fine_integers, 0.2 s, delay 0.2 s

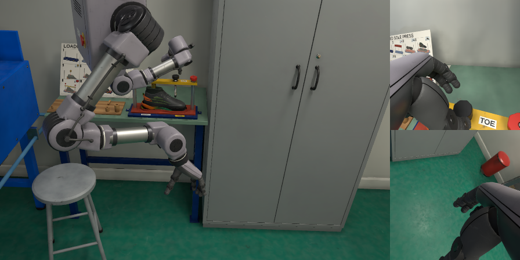R 142 -299 883, -28 -9 -96, 96 6 -29, 96, tips 15 -12 123, 26 105 124, 5 106 125, -16 106 122, -40 102 103. L 421 413 1030, 30 15 -94, 22 -97 -9, 50, tips 15 -14 124, 23 -79 125, 5 -79 125, -11 -40 66, -27 -37 59. Base. Camera -258 -1154 1691, 39 76 -51, 90 -43 4
14249,-29908,88269,-20222,-21723,3887,9600,1503,-1208,12305,2592,10545,12443,500,10635,12532,-1610,10620,12174,-3972,10203,10318,42093,41331,102954,-29641,-3147,-4788,5017,1488,-1409,12416,2341,-7919,12528,500,-7933,12535,-1131,-4010,6591,-2702,-3747,5940,0,0,0

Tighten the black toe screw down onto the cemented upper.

14262,-29899,88271,-20217,-21721,3892,9600,1499,-1201,12307,2592,10539,12445,500,10631,12533,-1610,10615,12175,-3972,10200,10320,42431,41454,102612,-31080,-1502,-969,5068,1491,-1384,12416,2324,-7940,12529,500,-7986,12533,-1134,-3990,6590,-2713,-3760,5895,7,2,0
